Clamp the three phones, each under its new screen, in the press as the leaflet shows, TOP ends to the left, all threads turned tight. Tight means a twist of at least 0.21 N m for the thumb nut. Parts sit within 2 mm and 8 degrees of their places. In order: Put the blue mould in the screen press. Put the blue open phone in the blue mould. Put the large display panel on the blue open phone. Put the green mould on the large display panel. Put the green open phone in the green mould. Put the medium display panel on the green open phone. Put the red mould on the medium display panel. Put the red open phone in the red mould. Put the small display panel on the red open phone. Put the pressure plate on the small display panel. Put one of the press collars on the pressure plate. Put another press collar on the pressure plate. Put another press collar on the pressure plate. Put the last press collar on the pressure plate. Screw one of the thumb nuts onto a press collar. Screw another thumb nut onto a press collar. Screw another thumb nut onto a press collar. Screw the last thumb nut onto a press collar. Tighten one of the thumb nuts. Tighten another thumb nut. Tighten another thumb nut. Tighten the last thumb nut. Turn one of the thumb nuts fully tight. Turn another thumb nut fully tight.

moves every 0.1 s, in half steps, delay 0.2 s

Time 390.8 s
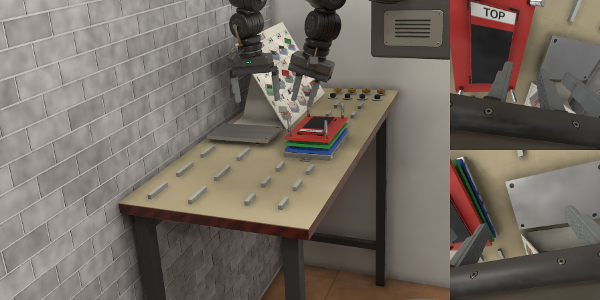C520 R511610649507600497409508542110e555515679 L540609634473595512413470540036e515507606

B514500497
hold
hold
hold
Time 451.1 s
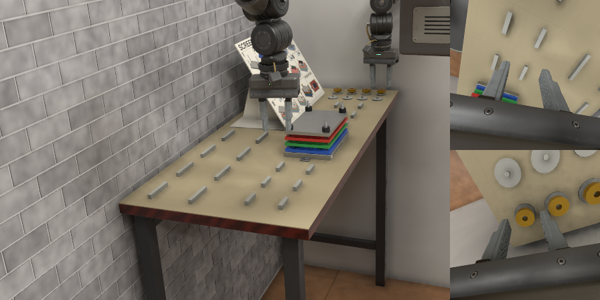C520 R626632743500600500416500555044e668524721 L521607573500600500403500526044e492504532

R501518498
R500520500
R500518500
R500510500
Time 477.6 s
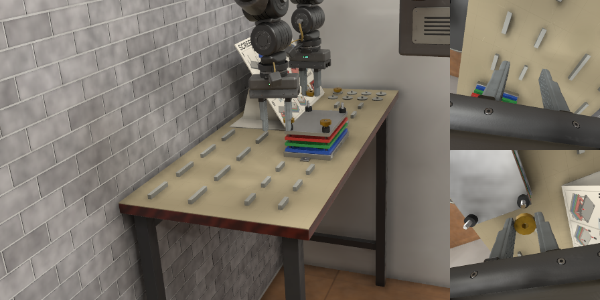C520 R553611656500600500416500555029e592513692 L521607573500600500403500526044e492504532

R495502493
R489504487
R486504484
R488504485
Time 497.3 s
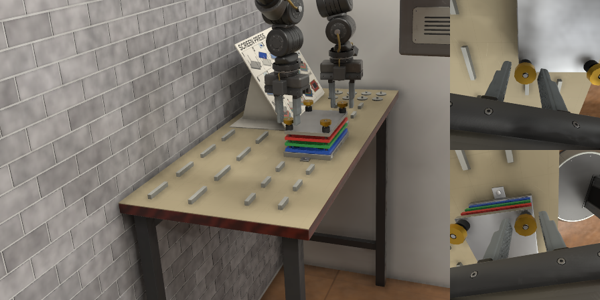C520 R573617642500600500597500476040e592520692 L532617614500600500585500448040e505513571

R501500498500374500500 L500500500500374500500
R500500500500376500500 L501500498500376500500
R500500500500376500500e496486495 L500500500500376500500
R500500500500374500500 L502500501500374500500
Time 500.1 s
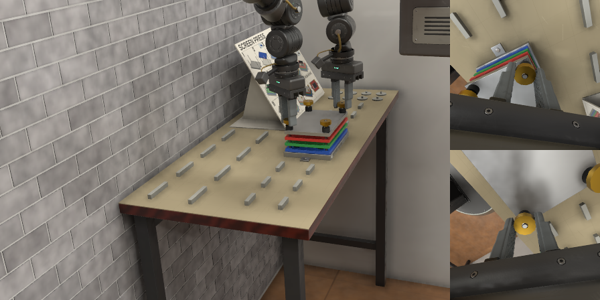C520 R573617642500600500441500580029e589513689 L532617614501600500467500595027e504514571

R499500502500624500500 L498498499502624501500
R499500502500624500500 L498498499499624502500
R499500502500626500500e504510505 L498498499499626502500e509488509
R499500502502624501500 L498498499500624500500
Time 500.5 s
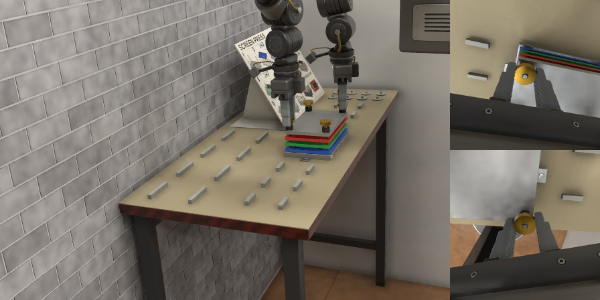C520 R573617642500600500525500597029e590516690 L532617614501600500553500585027e506509573

R499500502502626501500 L498498499500626500500e502498501
R499500502500626500500 L498498499502626501500
R500500500500626500504 L498498499502624501500e497504496
R500500500500624500500 L498498499500624500500
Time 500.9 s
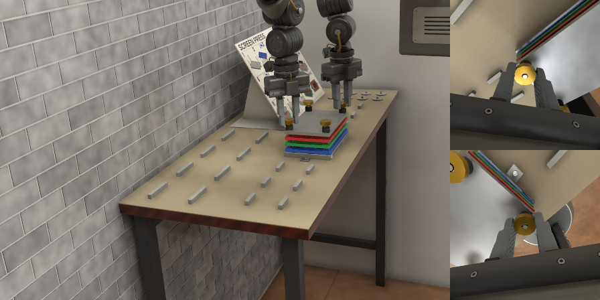C520 R573618642500600500591500541028e591518691 L532617614500600499599500512027e508507575

R500500500500624500500e503510504 L498498499500626500500e500502500
R500500500500624500500 L498498499500626500500
R500500500500624500500 L498498499500624500500e497502496
R500500500500622500500 L498498499500620500500e496502495
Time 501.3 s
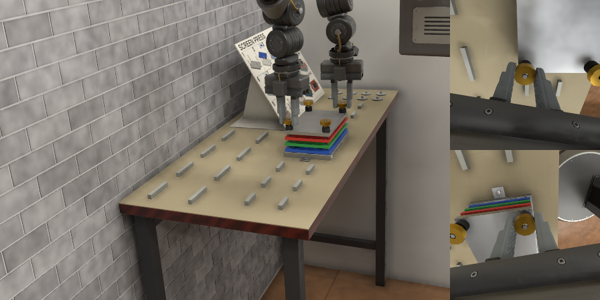C520 R573618642500600500589500455027e592521692 L532618614500600500571500430027e508507575

R500500500500614500500 L498498499500612500500
R499500502500596500500e500496500 L498498499502596501500
R499500502500558500500 L498498499502558501500
hold
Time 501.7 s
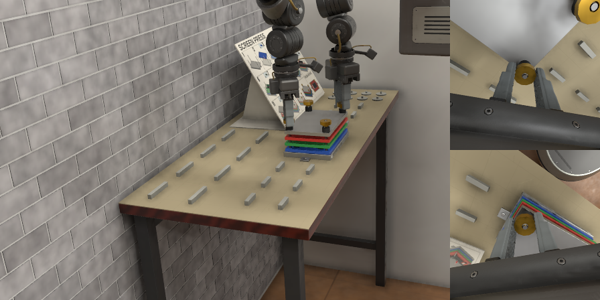C520 R573618642500600500524500403027e593524693 L532618614500600500494500400027e508507575

L498498499500504500500
hold
hold
R500500500500500500500
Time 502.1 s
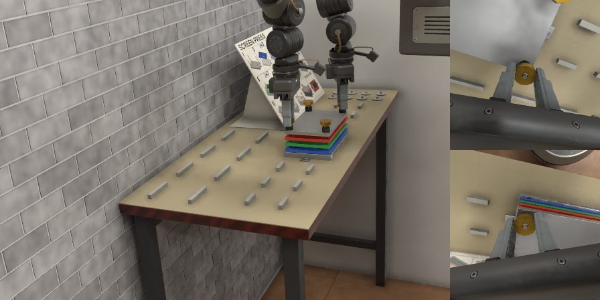C520 R573618642500600500498500400027e593523693 L532618614500600500468500405027e508505575

hold
hold
hold
R500500500500500500500
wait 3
R500500500500462500513 L498498499500462500513
R499500502500422500500 L498498499500422500500
R499500502500396500500 L498498499500394500500
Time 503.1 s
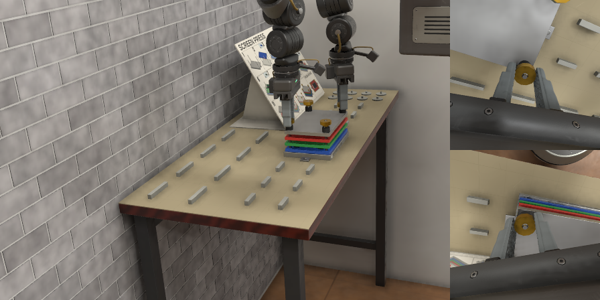C520 R573618642500600500500500400027e593523693 L532618614500600500470500405027e508505575

R498500499500384500500e494484495 L503500499500382500500
R501500498500376500500 L503500499500376500500
R501500498500374500500 L501502498500376500500
R501500498500374500500 L500500500500376500500
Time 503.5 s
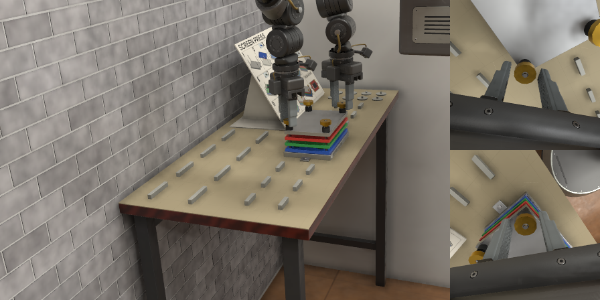C520 R573618642500600500569500428040e592521692 L532617614500600500545500410040e506509573

R500500500500376500500e494484495 L500500500500376500500e495520493
R500500500500378500500 L500500500500376500500
R500498500500376500500 L500500500500376500500
R500498500500374500500e496484495 L500500500500376500500
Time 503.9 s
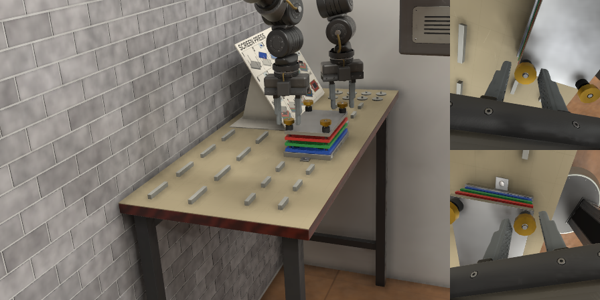C520 R573618642500600500600500509040e591519691 L532617614500600500598500478040e504515571

R500500500500376500500 L500500500500378500500
R500500500500376500500 L500500500500376500500
R500498500500374500500e495482493 L501500498500374500500e498522495
R502500501500376500500 L501500498500376500500e499510497
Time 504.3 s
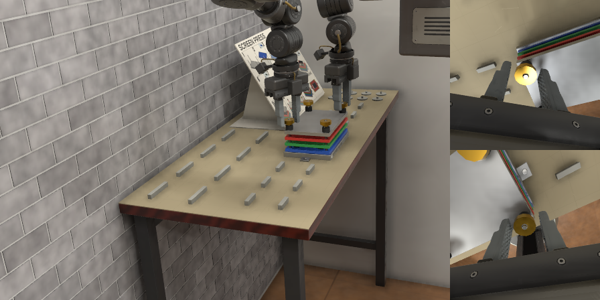C520 R573618642500600500555500583040e590516690 L532617614500600500578500563040e503520568

R501500498500374500500 L502500501500374500500e500498500
R500500500500376500500 L500500500500376500500
R500498500500376500500 L500498500500376500500e500498500
R500500500500376500500 L500500500500376500500e500494500
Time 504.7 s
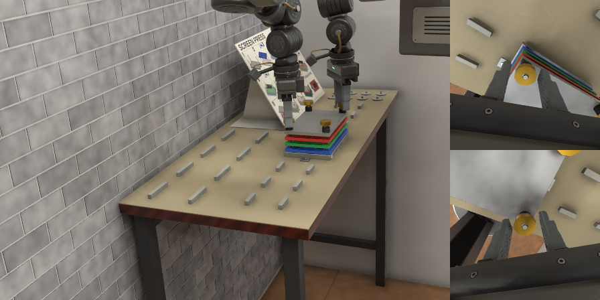C520 R573618642500600500470500595040e589513689 L532618614500600500500500600040e503523567

R500500500500376500500 L500500500500376500500e500498500
R500500500500376500500 L501500498500376500500e500498500
R500498500500376500500e500496500 L500498500500376500500
R500500500500376500500e504506505 L500500500500374500500e502496501
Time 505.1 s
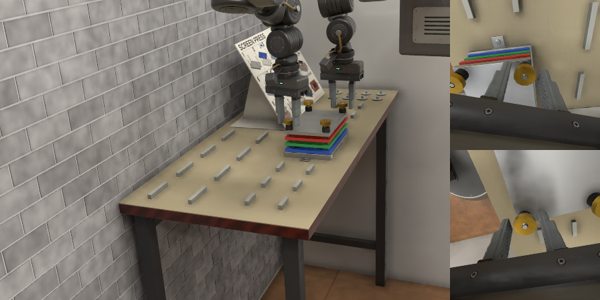C520 R573618642500600500407500536040e588510687 L532618614500600500422500563040e503523567

R502500501500376500500 L500502500501376498500e501498503
R500500500500386500500 L501498503500388500500
R500500500501412498483 L502500501500412500483
R501500498501482498500 L501500498500480500500
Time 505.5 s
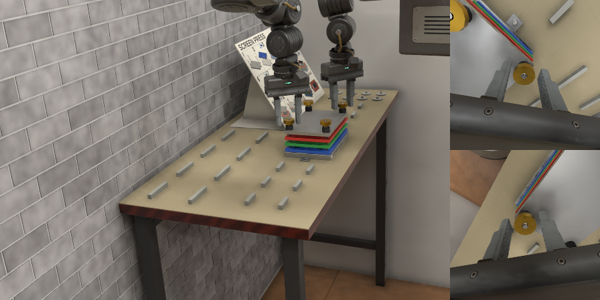C520 R573618642499600500413500451040e588510687 L532617614500600500402500480040e503522567

R500500500500552500500 L499500497501550498500
R500500500500598500500 L500500500500598500500e503476508
R500500500500616500500 L498500499499618502500
R500500500500624500500 L500500500500626500500
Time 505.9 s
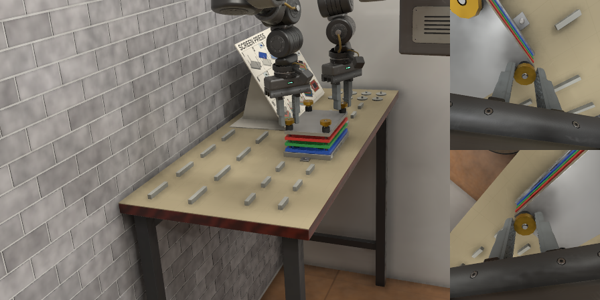C520 R573618642500600500413500451029e587510687 L532617614501600501402501479029e502524567

R500500500500626500500e507514508 L500500500500626500491e507474513
R500500500500624500490 L500500500500624500500
R500500500500624500500 L500500500500624500500
R500500500500624500500e503508504 L500500500500624500500
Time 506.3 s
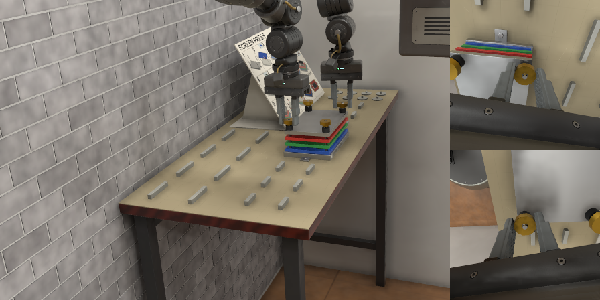C520 R573618642500600500407500537029e589513689 L532618614501600500422500563029e503518569

R500500500502624501500 L500500500500624500500
R500500500502624501500 L500500500500624500500
R500500500500626500500 L501500498502626501500e514472516
R500500500500624500500 L501500498502624501500
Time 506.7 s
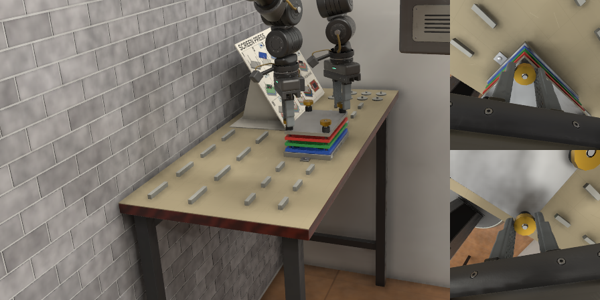C520 R573618642500600500470500595029e590515690 L532618614501600500500500600029e505514571

R500500500500626500500e504512505 L501500498500626500500
R500500500500626500500 L501500498500626500500e507492508
R500500500500626500500 L499500497500626500500
R500500500500624500500 L499500497500624500500e500502500
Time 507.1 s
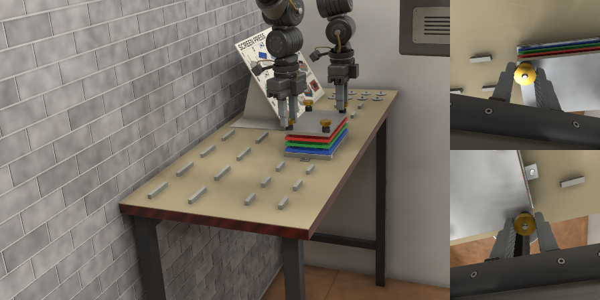C520 R573618642500600500556500583029e591518691 L532618614500600500578500562029e507508574

R500500500500624500500 L499500497500624500500
R500500500500624500500 L499500497500624500500e496506495
R500500500500626500500 L499500497499626502500
R500500500500624500500e504508502 L498500499499624502500e500500500
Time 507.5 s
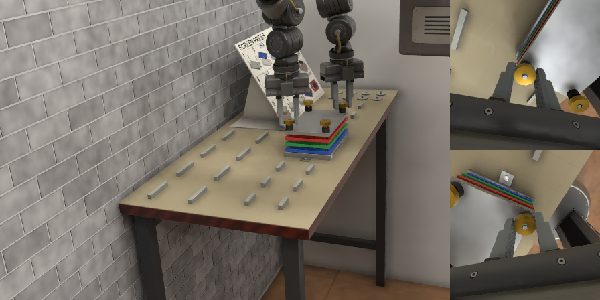C520 R573618642500600500600500509029e592521692 L532618614500600500598500478029e508507575

R500500500500626500500e496492498 L498500499500626500500e491514491
R500500500500624500500e495484497 L498500499500622500500e489516487
R500500500500622500500 L498500499500622500500
R500500500500612500500 L498500499500612500500
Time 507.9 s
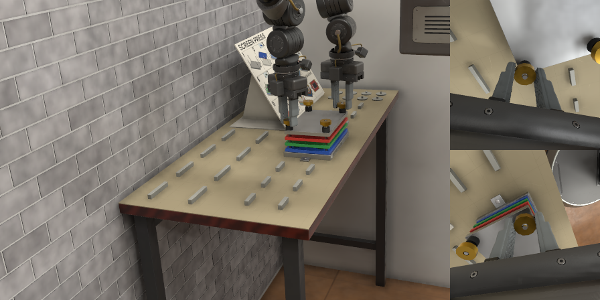C520 R573618642500600500569500428029e592523693 L532618614500600500544500410029e507508574

R500500500500594500500 L498500499500594500500
R500500500500558500500e500500500 L498500499500558500500
R500500500500522500500 L498500499500522500500
hold
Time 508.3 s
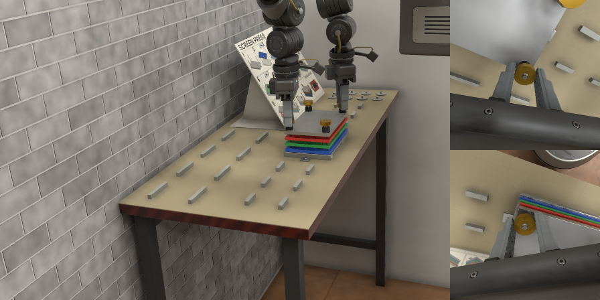C520 R573618642500600500503500400029e593524693 L532618614500600500472500404029e508507575

hold
R500500500500462500511 L498500499500462500512
R500500500500422500500 L498500499500422500500
R500500500500396500500 L498500499500394500500
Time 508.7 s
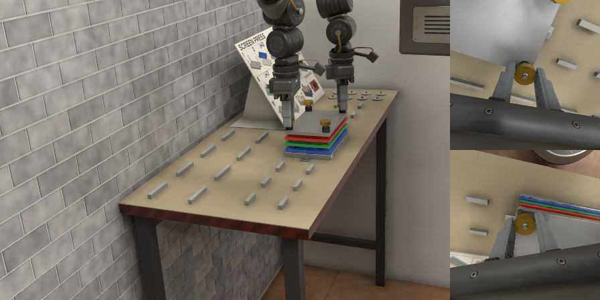C520 R573618642500600500501500400029e593523693 L532618614500600500470500405029e508506575

R500500500500384500500e496488495 L500500500500384500500e493518492
R502500501500378500500 L502500501500378500500
R500500500500376500500 L502498501500376500500
R500500500500376500500e493484492 L501500498500376500500
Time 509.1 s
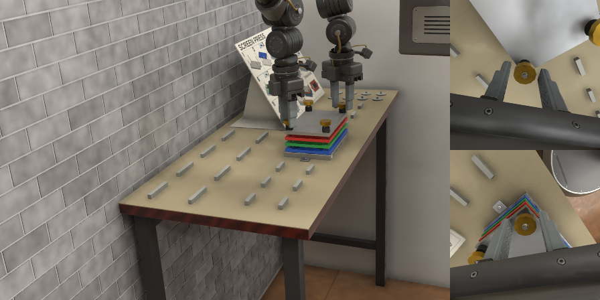C520 R573618642500600500569500428040e592522692 L532618614500600500544500410041e506510573

R500500500500374500500 L498500499499374502500
R499498497500374500500 L500500500499374502500
R500498500500376500500 L500500500500376500500
R500500500500376500500e491484491 L500500500500376500500
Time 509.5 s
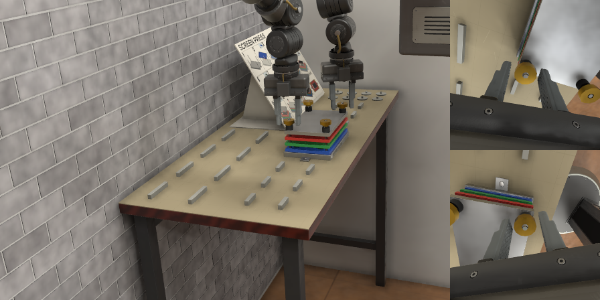C520 R573618642500600500600500509040e591518691 L532618614500600499598500479041e504515571

R502500501500376500500 L500500500500376500500
R500500500500374500500 L503500499500374500500e496520491
R500500500500374500500 L501500498500376500500
R501500498500376500500e493482492 L500500500500376500500e500504500
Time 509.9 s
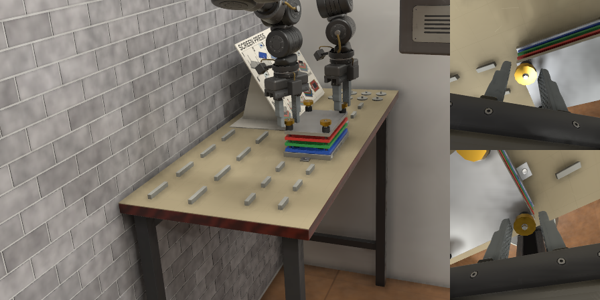C520 R573618642500600500556500583040e590516690 L532618614500600500578500563041e503521568

R500498500500376500500 L502500501500376500500e500500500
R500500500500374500500 L500500500500374500500e500502500
R500500500500376500500 L501500498500376500500e500500500
R500500500500374500500 L500498500500374500500
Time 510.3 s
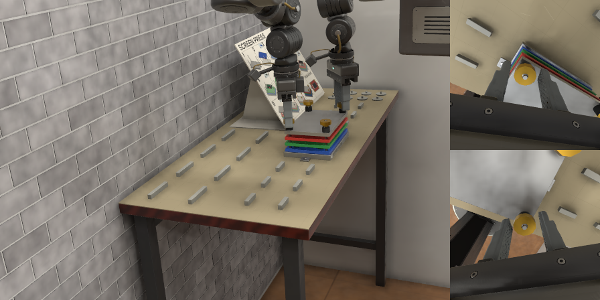C520 R573618642500600500470500595040e588512688 L532618614501600500500500600041e503523567

R500500500500376500500 L500500500500376500500e500498500
R500500500498376499500e500496500 L500502500498376499500e502496505
R500498500498376499500e504506505 L499498502500376500500
R502500501500374500500 L502498501500374500500e500498500
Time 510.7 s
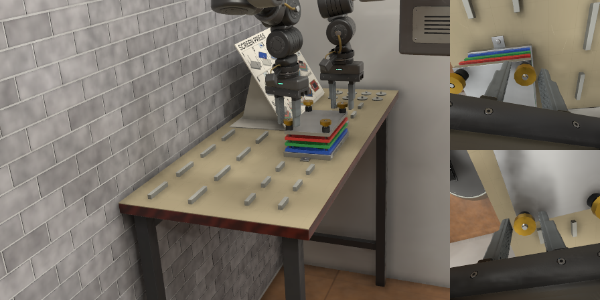C520 R573618642500600500407500536040e587510687 L532618614500600500422500563041e502524567

R502500501500376500500 L500500500500376500500e500498500
R500498500500388500500 L500500500500388500500
R501500498500412500483 L501502498500412500482
R501500498500480500500 L500500500500480500500
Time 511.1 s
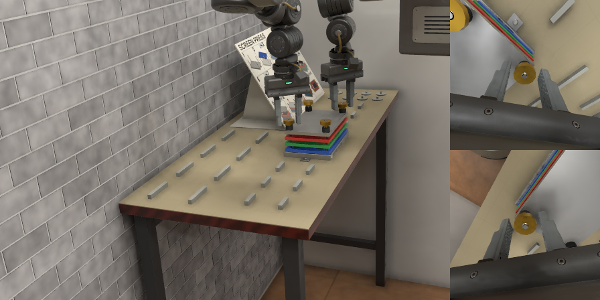C520 R573618642500600500413500451040e587509687 L532618614500600500402500480041e503523567

R500500500500550500500 L500500500500550500500e502486505
R499500502500598500500 L498500499500598500500
R499500502500618500500 L498500499500620500500
R499500502500626500500 L500500500500626500500e505474512
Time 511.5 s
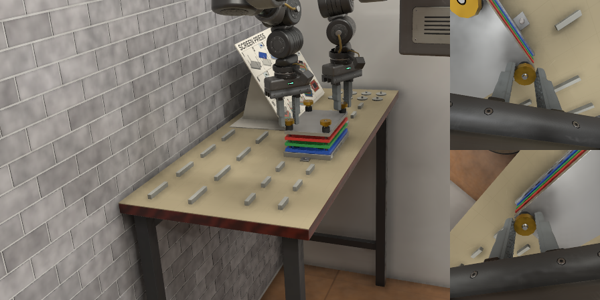C520 R573618642500600500413500451029e587509686 L532618614500600501402500479029e503524567

R501500503500624500490 L500500500500624500490
R501500503500624500500e504510505 L500500500500624500500
R501500503500624500500 L500500500500626500500
R502500501500624500500 L500500500500624500500e507470513
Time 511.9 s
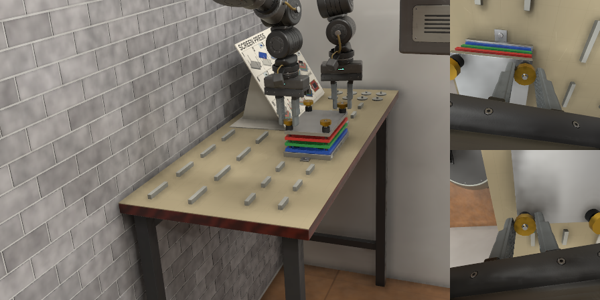C520 R573618642500600500407500537029e589513688 L532618614501600500422500563029e503519569

R502500501500624500500 L500500500500624500500
R502500501500626500500 L500500500502624501500
R502500501500624500500 L501500498502624501500
R502500501500626500500e507512504 L501500498502626501500e514470516
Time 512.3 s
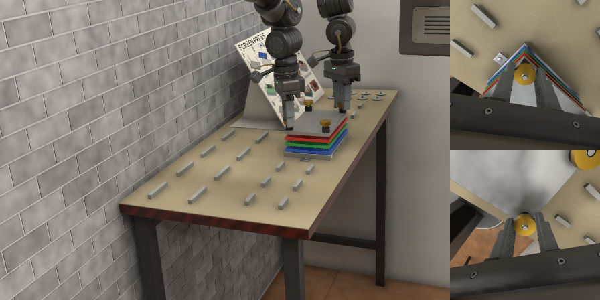C520 R573618642500600500470500595029e590515690 L532618614501600500500500600029e505514571

R502500501500626500500 L501500498500626500500
R502500501500626500500 L499500497500626500500e507486508
R502500501500624500500 L499500497500624500500
R502500501500624500500 L499500497500624500500e500498500
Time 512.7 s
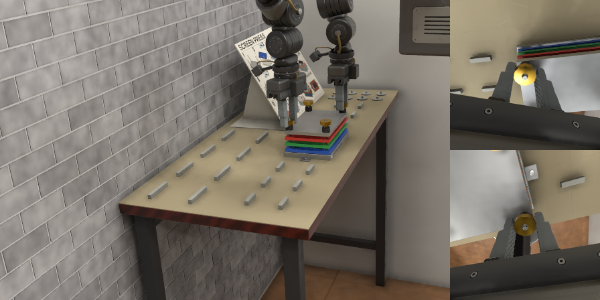C520 R573618642500600500556500583029e591518691 L532618614500600500578500562029e507508574

R500500500498626499500 L499500497500626500500e500502500
R500500500498624499500 L499500497500624500500e497504496
R500500500500624500500e503508499 L498500499502624501500e492514489
R500500500500624500500 L498500499500624500500e493514492
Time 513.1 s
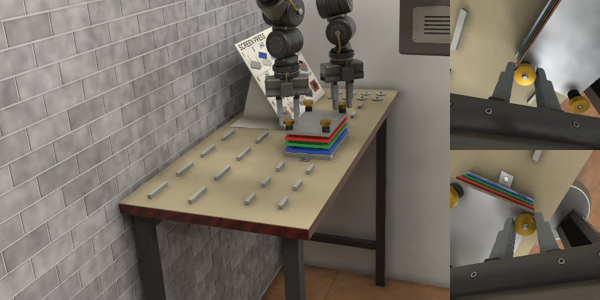C520 R573618642500600500600500509029e592521692 L532618614500600499598500478029e508508575

R500500500500624500500 L498500499500624500500
R500500500500626500500e497496496 L498500499500626500500e500500500
R500500500500622500500e494486495 L498500499500622500500
R498500499500612500500 L498500499500612500500
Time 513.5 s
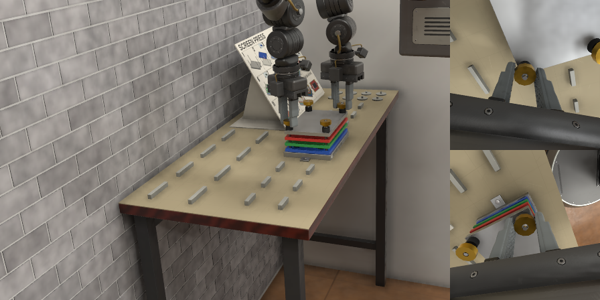C520 R573618642500600500569500428029e593524693 L532618614500600500544500410029e507509574

R498500499500596500493 L498500499500596500500
R498500499500558500500 L498500499500558500500
L498500499502524501500
R497500501500504500500
